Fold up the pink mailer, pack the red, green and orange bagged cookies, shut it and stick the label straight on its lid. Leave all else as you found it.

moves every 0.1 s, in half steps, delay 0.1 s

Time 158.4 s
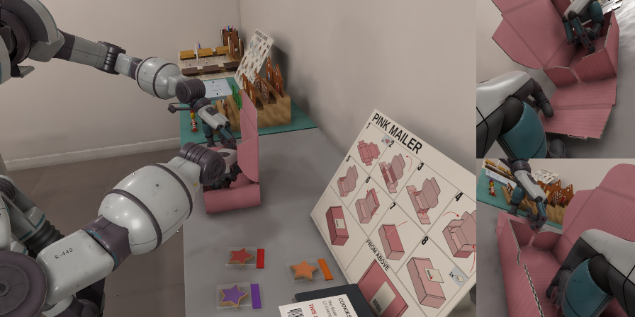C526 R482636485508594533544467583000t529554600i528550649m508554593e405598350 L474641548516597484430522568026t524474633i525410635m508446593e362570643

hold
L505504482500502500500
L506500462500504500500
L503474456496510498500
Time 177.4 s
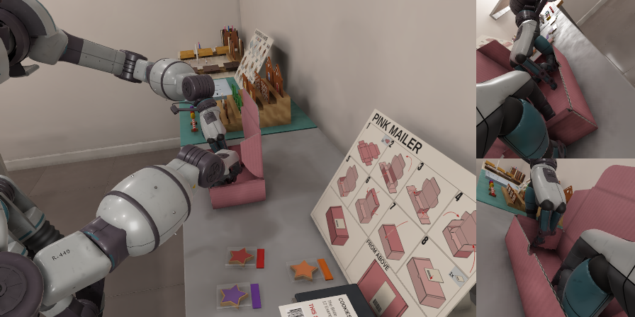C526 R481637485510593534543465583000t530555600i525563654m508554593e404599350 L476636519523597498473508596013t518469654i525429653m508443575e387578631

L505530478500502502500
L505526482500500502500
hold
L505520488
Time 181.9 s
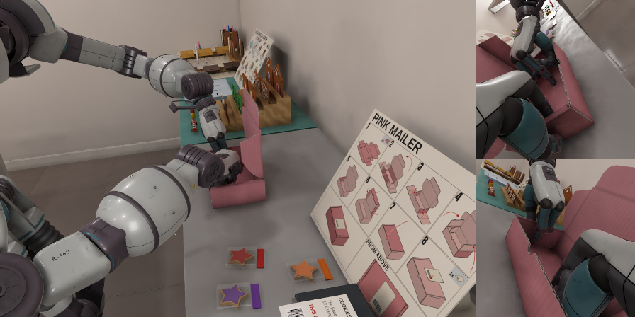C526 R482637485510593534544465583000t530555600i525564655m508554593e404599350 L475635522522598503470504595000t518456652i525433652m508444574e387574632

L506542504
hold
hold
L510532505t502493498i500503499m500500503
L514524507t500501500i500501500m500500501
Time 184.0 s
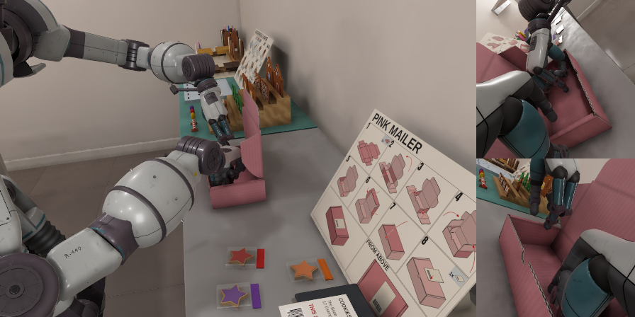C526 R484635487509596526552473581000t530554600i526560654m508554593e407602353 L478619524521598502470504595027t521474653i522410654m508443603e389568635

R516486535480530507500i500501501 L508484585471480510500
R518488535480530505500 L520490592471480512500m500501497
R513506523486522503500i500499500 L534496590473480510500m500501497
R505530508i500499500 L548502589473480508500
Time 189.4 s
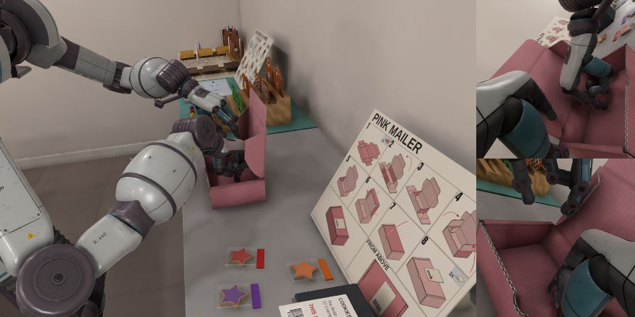C526 R487636494510599511570485569000t530555600i526561653m508554593e412612370 L481613525543590499434532568027t521474653i522407655m508446593e372588631

Ri499502501 L439486538492498524500i500503500e459436545
Ri500500501 L428480535495492520500
Ri500501501 L436482526495492514500i500502500
Ri500499500 L467494512497496508500
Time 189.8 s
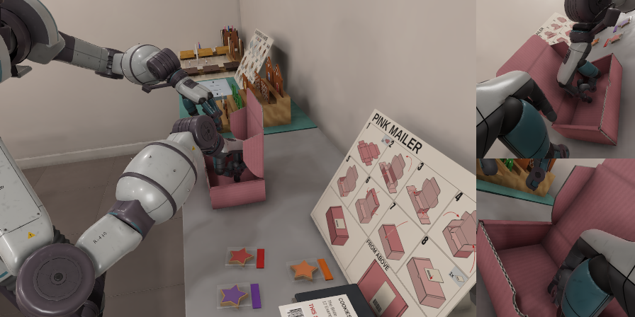C526 R487636494510599512570485569000t530555600i526559653m508554593e412611370 L466610532529595495428525564026t521474653i522409655m508446593e363575641

Ri500499500 L496500504
Ri500499500
hold
R498534498i500501500
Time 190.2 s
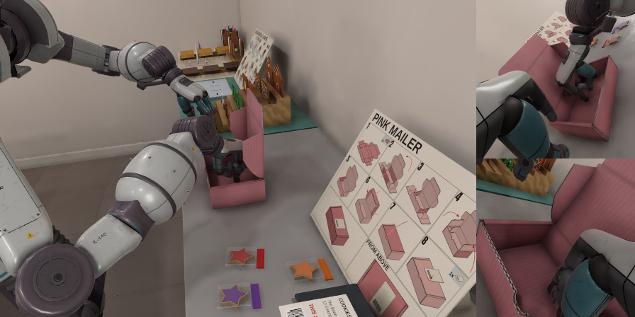C526 R487636494510599512570485569000t530554600i526559653m508554593e412612370 L464609533527596495427524564026t521474653i522409655m508446593e360572643

hold
Ri499500500 L504500502
Ri499503501
Ri500502501
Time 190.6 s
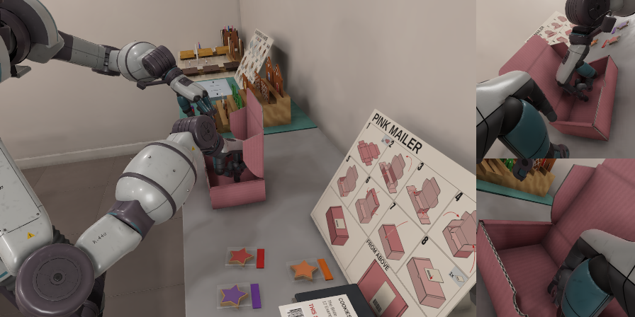C526 R487636494510599512570485569000t530555600i526559653m508554593e412612370 L464609533527596495427524564026t521474653i522409655m508446593e360572643

Ri500501500
hold
hold
Ri499502501 Lt500503501i500496501
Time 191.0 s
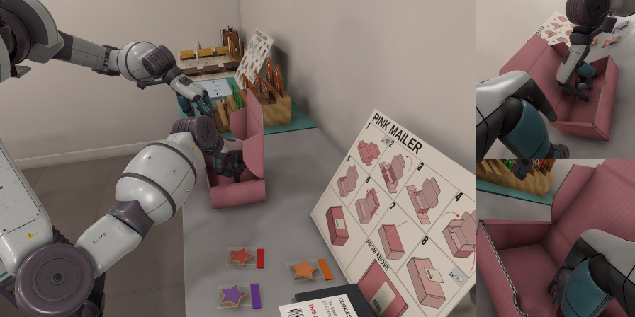C526 R487636494510599512570485569000t530555600i526560653m508554593e412612370 L464609533527596495427524564026t521474653i522409655m508446593e360572643

Ri499503501 Lt500515502i499485502
Lt500527501i499471500
Ri500501500 Lt501530499i500469497
Ri500501501 Lt501523498i501478496
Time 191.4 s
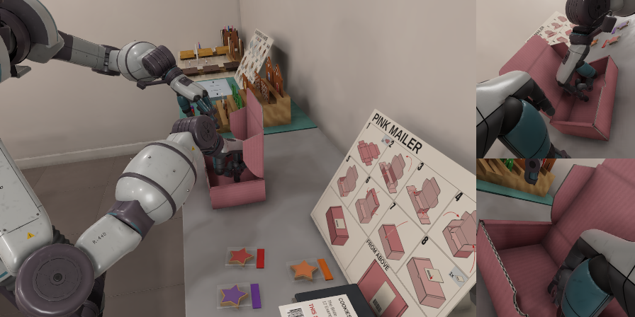C526 R487636494510599512570485569000t530555600i526560654m508554593e412612370 L464609533527596495427524564064t521498655i521382655m508446593e360572643

Ri499502501 Lt501515497i501489497
Ri499503501 Lt500508498
Ri500502501 Li500498500
Ri500501500
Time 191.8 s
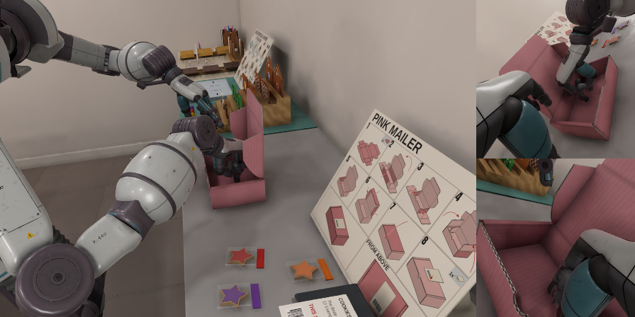C526 R487636494510599512570485569000t530555600i526560654m508554593e412612370 L464609533527596495427524564084t522513652i522371653m508446593e360572643

hold
Ri500499499
Ri500499500 L506498496500498502500t500492502i500502501
L511486487502496504500t500489502i500506502
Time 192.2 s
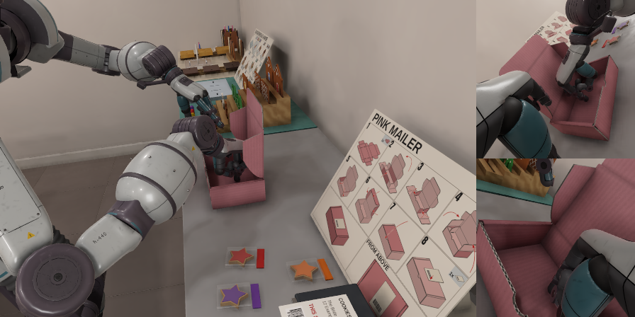C526 R487636494510599512570485569000t530555600i526559653m508554593e412612370 L464608533527596495426524563084t522513652i522371653m508446593e361572643

Ri500498500 L518474475502494506500t500487501i500509502
Ri500500499 L522470471501492508500t500488500i500510501
Ri500500499 L522470471501490510500t500490500i500510500
Ri500498499 L520470471501490510500t499490500i499509500
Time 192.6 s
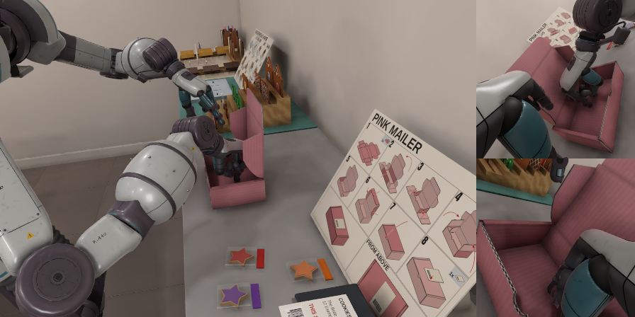C526 R487636494510599512570485569000t530555600i526559653m508554593e412612370 L466603528523597497422520560064t522498653i522382655m508446593e368575639

Ri500499500 L520468471503492508500t500491499i500510500
Ri500497499 L520468471503492508500t501490493i500510498
Ri501495498 L520470471501492510500t502489486i500510494
Ri501496498 L520470471501492510500t502490484i501509489
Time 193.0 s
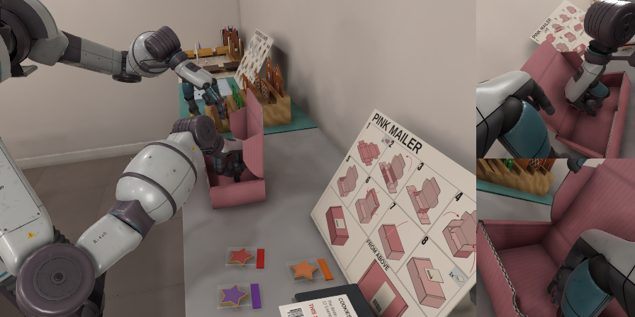C526 R487636494510599512570485569000t530555600i526559653m508554593e412612371 L470596522516599500418514555044t522485650i522395654m508446593e382578633

Ri501494498 L520470471501492508500t501495489i502509485
Ri501493498 L520470471501492508500t501495492i503509486
R494534496i501493497 L520470473503492508500t500493495i499500503
Ri502491496 L524470476503490508500t500499498i499495506
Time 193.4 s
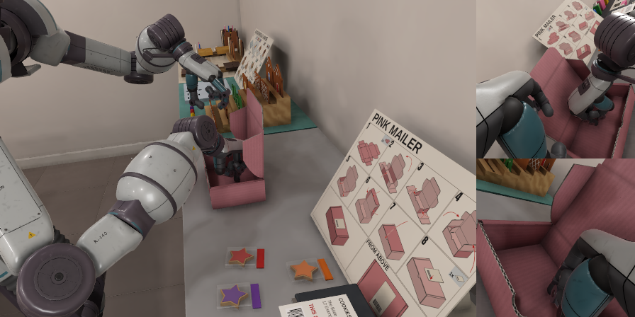C526 R488636494510599511571485569000t530555600i526558653m508554593e412612371 L473589516510600501414508550028t524476635i524408637m508446593e395579625

Ri501493497 L528472478501490510500t500499499i501502496
Ri501493497 L531472480499490510500t500500503i501506496m500500499
Ri501493497 L535472482499488510500t500492501i502513495m500500496
Ri501492496 L535472482501486508500t501485496i502516495
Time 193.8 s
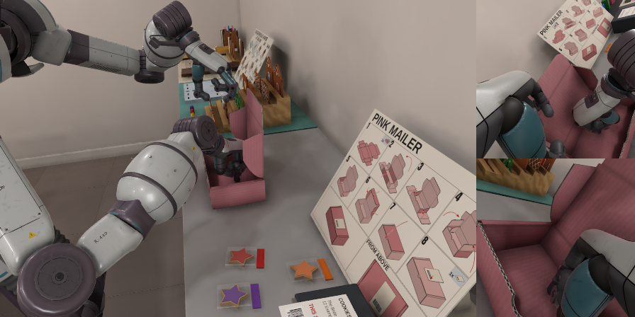C526 R488636494510599512571485569000t530555600i526557653m508554593e412612371 L478582512503600502410501543025t524474635i524409639m508446592e407577617

L535472482501488508500t501486495m500500496e550476467
Ri502491496 L535472484501488510500t500506499i499493498m500500503
Ri501492497 L537476486499488510500t499513502i498487501m500500503
L541484489501490508500
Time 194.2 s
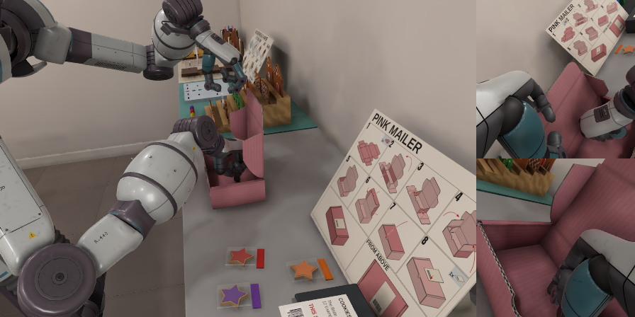C526 R488636494510599512571485569000t530555600i526558652m508554593e412612371 L485576508495600503406495534013t525466632i526417635m508446590e418572610

Ri502490495 L543492491502492506500t500505501m500500502
Ri502489495 L544498495502494506500
Ri502488494 L548500497502496506500
L548502497502496506500
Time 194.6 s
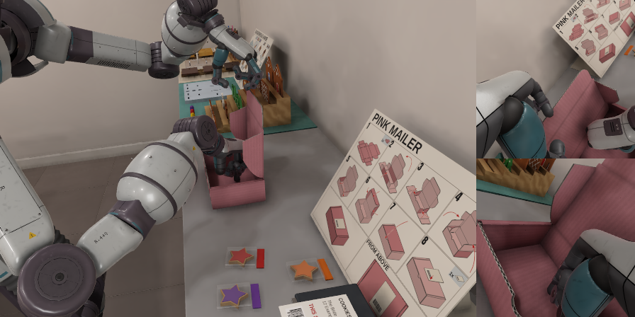C526 R488636494510599512571485569000t530555600i526557652m508554593e412612371 L493574507489599503405489529025t524474633i525410635m508446593e425569604

Ri502488494 L542510497502496504500
Ri502489495 L526534498
L502548498
Ri502489495 L466534494
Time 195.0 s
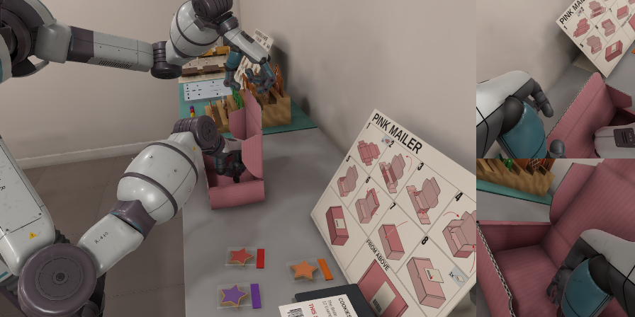C526 R488636494510599511571485569000t530555600i528554651m508554593e412612371 L500579507486599504405486527025t524474633i525410635m508446593e428569600

Ri501491496 L441512490
Ri500496498 L429504487e483508517
R498530496i501497498m501501500 L427512489e483508515
R498532498 L431520489e481514511
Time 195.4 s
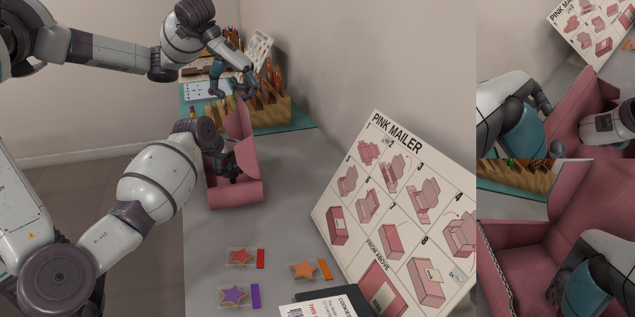C526 R487637494509599511571486570000t530553600i529547648m508554593e412612371 L487581504488599504405487527026t524474633i525409635m508446593e424573603

Ri500498499 L437530490
R500532496i500499500m500501501 L449538491500500504500i501504500
R500534496i500499500 L468536492i501506499
Ri500499500 L508502499i501508499
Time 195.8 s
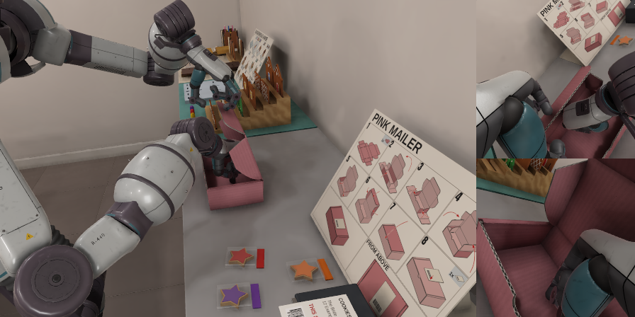C526 R487637494512599511570484570000t530554600i528547648m509555593e411612370 L475586502488599503404487526028t524474633i524405636m508446593e420577605

Ri500499500 L542470505i501506499
Ri499500500m499500500 L560448508i501505499
Ri500501500 L554448508
Rm499499500 L534468506
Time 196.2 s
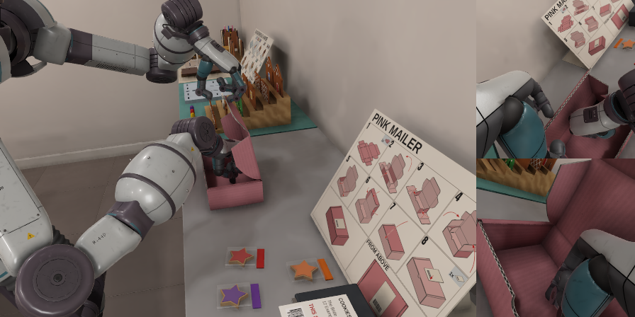C526 R487637494510599511570485570000t530553600i528546647m508555593e412612371 L483578504486599503405486526024t524474633i525413634m508446593e425572603

Ri499503502 Li500498501
L504502500i499497501
Ri499504502m501500500 Li499497501
Ri499504502
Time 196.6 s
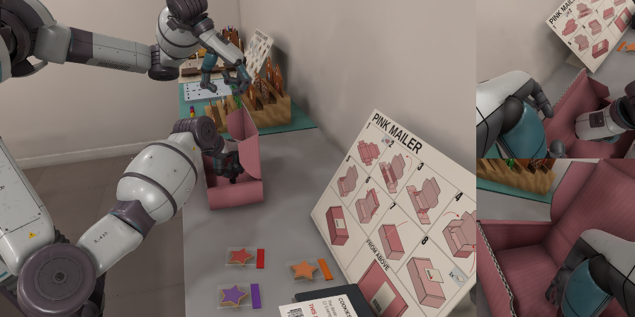C526 R487637494509599511571486569000t530553600i528546647m508554593e412612371 L484576504486599503405486527025t524474633i525411635m508446593e425571603

Ri499505502 Li500499500
L506504500
Ri498505503m500501500
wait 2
L500510498497500490500
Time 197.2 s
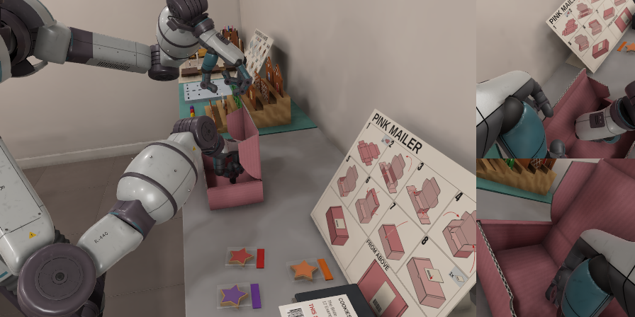C526 R487637494509599511570486570000t530554600i528547647m509554592e412612371 L484576504487599503405486527025t524474633i525410635m508446593e425571602

Ri498506503m500500501 L498520498495502480500
L500528500497502484500
Ri498507503 L506530500
L490536495
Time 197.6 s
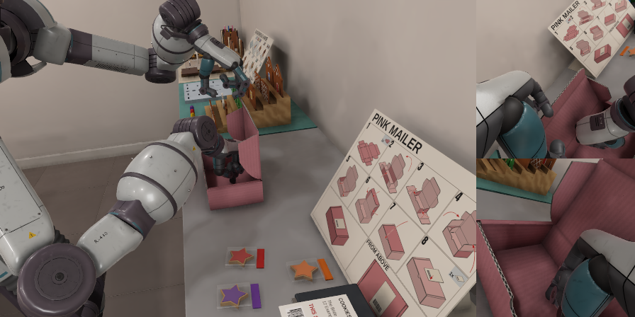C526 R487637494509599511571486570000t530554600i528547648m509554593e412612371 L484579504497600502404496528025t524474633i525410635m508446593e421575605

Ri498507503 L472546494
Ri498508504 L476556496e475524512
L496560500500500502500i500498501e475522510
L518562503498502496500e469526512
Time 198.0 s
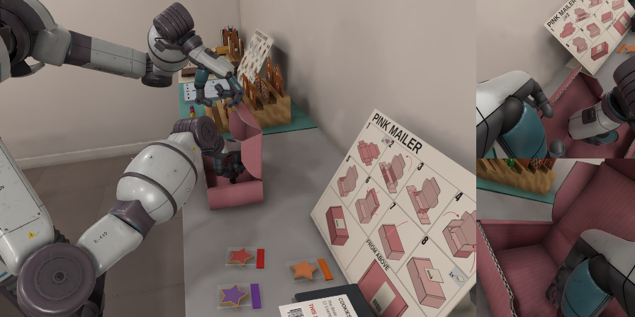C526 R487637494509599511571486570000t530554600i528548648m509554593e412612371 L479588503498600501404498528025t524474633i525411634m508446593e416580608

L530562506497504488500i499497502e461532517
L529564512497506480500e450534525
L527564516498508476500i499497502e444532530
L535560516500508476500
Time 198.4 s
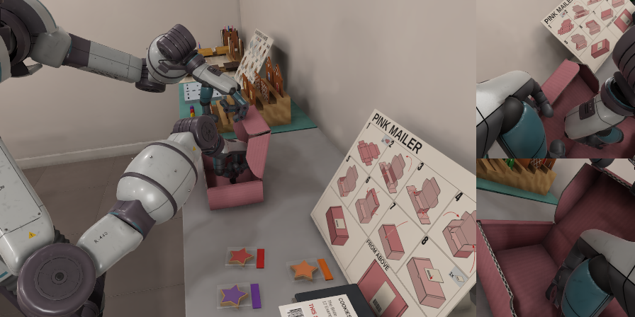C526 R487637494508599511571486570000t530554600i528547648m509554593e413612371 L484600504510599499405510531025t524474633i525410636m508446593e406586612

L537550512501506482500i500498500
L510514505500504496500
L476480496497500510500
L462456494497496518500i500501500
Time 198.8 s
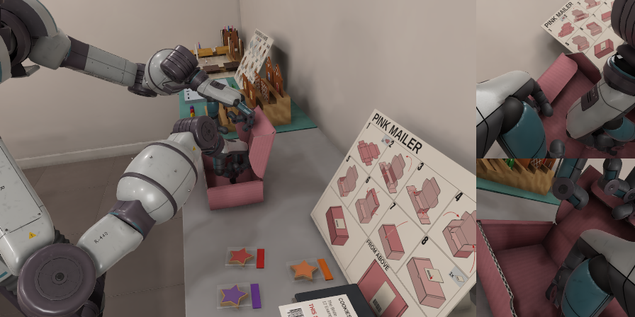C526 R487637494508599511571487570000t530554600i528547647m509554593e413612371 L487605506519598498408518535026t524474633i525408636m508446593e402588615

L460448491499496520500
L462438494501498518500
L466436496503498514500e539462493
L478460497
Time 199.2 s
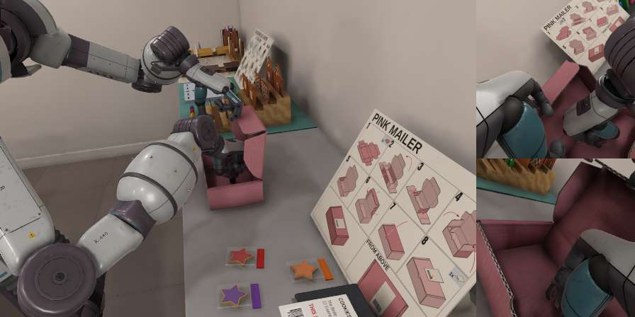C526 R487637494508599511571486570000t530554600i528547647m509554593e413612371 L479594504509600497406509533026t524474633i525409636m508446593e407584613

Ri498509504 L494486498
Rm500500499
Li500501500
L506502500500500502500
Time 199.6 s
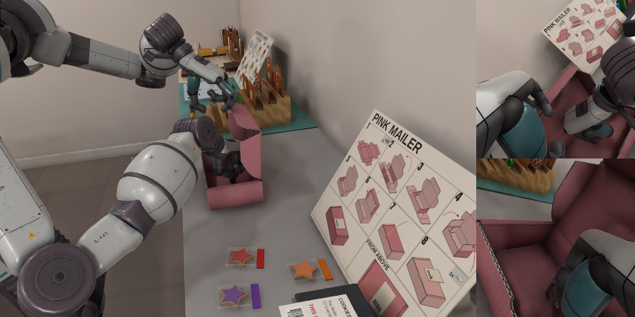C526 R487637494508599511571486570000t530555600i528547647m509554593e413612371 L475589504506600498406506532026t524474633i525409636m508446593e410581613

hold
R498530496i498508504 L506500506500500502500
R498516496 L514490533503500508500
R496496494498500498500 L526478566505500516500
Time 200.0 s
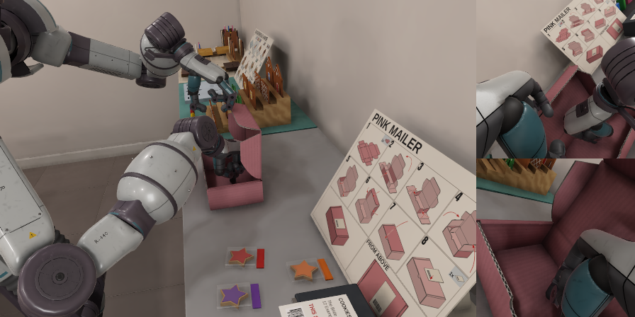C526 R487637494508599511571487570000t530555600i528548647m509554592e413612371 L476588504505600498406505532025t524474633i525410636m508446593e410580613

R483470477505496486500i498506503 L531472582507500520500
R467444456510490477500i499503502 L529470584507500520500
R456434439507488478500i499503502 L523470578507500518500
R458436433503488484500i499503502 L519472573507500518500
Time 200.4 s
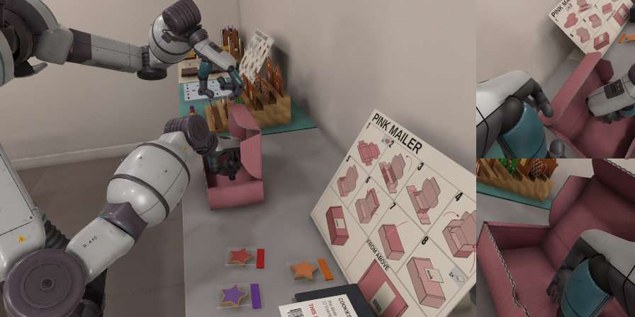C526 R484631489516598514567479571000t530555600i527555651m509554592e408609363 L481583520492600502406492533025t524474633i525410636m508446593e409572619

R469444430492486495500i499503501 L513486547
R479452426484486505500 L509498519
R487460419481490509500 L504506502
R490472413483494513500i500501500
